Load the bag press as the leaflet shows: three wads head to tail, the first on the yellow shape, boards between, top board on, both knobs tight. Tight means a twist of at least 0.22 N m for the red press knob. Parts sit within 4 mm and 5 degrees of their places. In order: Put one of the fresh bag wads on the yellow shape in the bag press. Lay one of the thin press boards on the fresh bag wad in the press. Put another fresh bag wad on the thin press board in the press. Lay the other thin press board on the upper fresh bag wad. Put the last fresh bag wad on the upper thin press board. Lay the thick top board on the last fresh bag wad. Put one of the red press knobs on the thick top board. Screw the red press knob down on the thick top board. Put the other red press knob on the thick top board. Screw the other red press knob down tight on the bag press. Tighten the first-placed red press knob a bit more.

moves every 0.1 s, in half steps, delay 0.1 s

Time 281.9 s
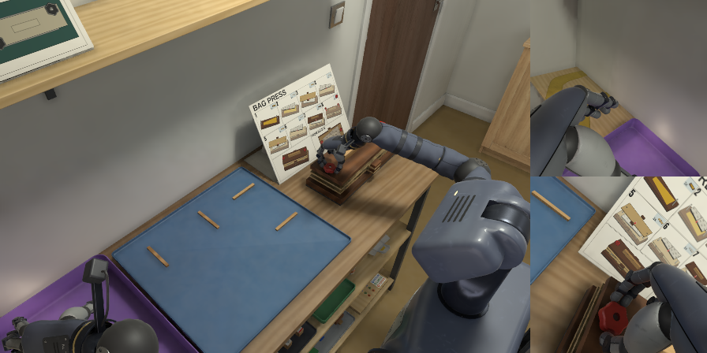C543 R551729509500600500429500570039t515520624i523573625m507575625r490540566l479539560e642700465 L415655338469565569593507536096t515512623i521394624m504394625r487393622l472396602e475676253

Rt500499500i501500500m500496500
Rt499500500m499500500
Rt501519495i499491498m499493497r500500498l500500498
Rt503535488i498483495m499485494r500500497l500500497
Rt503528492i498487497m500488496
Rt502528491i498486496m500487496r500500497l501500497
Rt503530490i498485496m500486495r500500497
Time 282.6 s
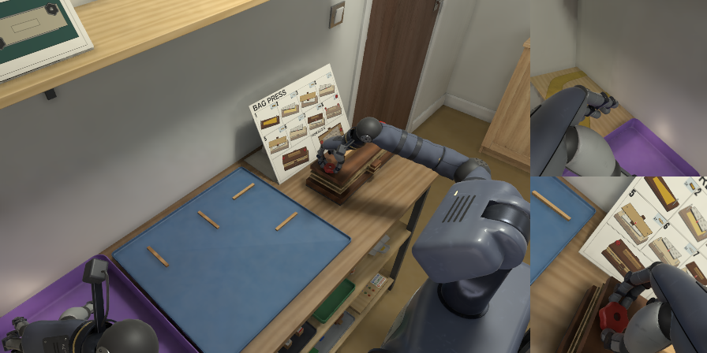C543 R551729509500600500429500570031t515524624i524569625m506571624r490540564l479539558e642700465 L415655338469565569593507536096t515512623i521394624m504394625r487393622l472396602e475676253

Rt503533488i498483495m500483494l501501498
Rt503534488i498482495r500500497l500500498
Rt503534487m499483494l500500498
Rt503540483i497479494m499480493r500501497l500500498
R500500500500506500500t504544480i496478493m499479492r500501497l500501498
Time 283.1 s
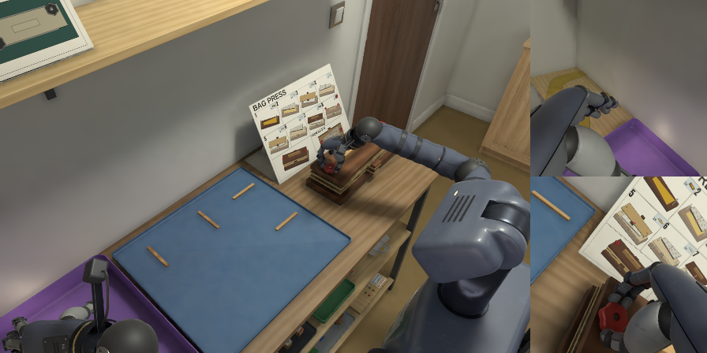C543 R551729509500600500429500570031t516524624i525569625m506570625r490540560l479539554e642700465 L415655338469565569593507536096t515512623i521394624m504394625r487393622l472396602e475676253

R500500500500518500500
R500500500500526500500i496478492m499478491r500501498l500501499
R502500502500528500500i497478492l500501499 L500500500
R502500502500528500500
R504500502500528500500t510544480r500501499l500501499
